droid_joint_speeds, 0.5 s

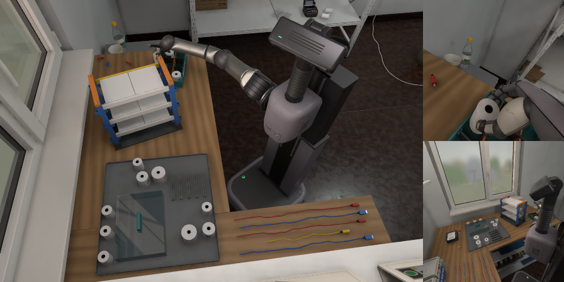R joints 136 110 63 53 -143 -64 86, 191 -812 93, 34 -24 -91, -58 -82 0, 35, tips 12 15 105, 20 62 105, 5 62 106, -8 36 47. Torso joints 704. Base. Camera 753 392 1207, -34 -43 -84, -79 62 0

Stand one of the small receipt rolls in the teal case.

[0.01, 0.01, -0.09, -0.02, 0.02, 0.06, 0.04, 0.76, 0.000, 0.000, 0.000, 0.000, 0.000, 0.000, 0.000, 0.000, 0.000, 0.000, 0.000, 0.000, 0.000, 0.000, 0.000, 0.000]
